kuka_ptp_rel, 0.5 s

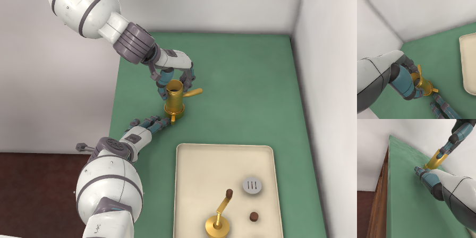R joints -38 140 54 121 32 -37 82, 712 -17 763, 15 12 -98, 81 56 19, 36, tips 73 128 92, 37 178 119, 6 190 126. L joints 150 29 -117 97 71 -66 85, 862 72 905, -1 1 -100, -98 -21 0, 44, tips 23 -21 153, 31 -85 155, 5 -84 154. Torso joints 272. Base. Camera 489 -814 1937, 25 58 -77, 92 -39 1

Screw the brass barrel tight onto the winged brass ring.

R: PTP_REL {A1 -0.04, A2 -0.03, A3 0.00, A4 0.01, A5 -0.05, A6 0.01, A7 0.01}
R: GRIP(32.2)
L: PTP_REL {A1 -4.25, A2 6.39, A3 4.72, A4 -3.38, A5 17.15, A6 18.20, A7 -53.35}
L: GRIP(28.7)
L: SET_thumb({thumb_x -0.6, thumb_y -1.0, thumb_z 0.0})
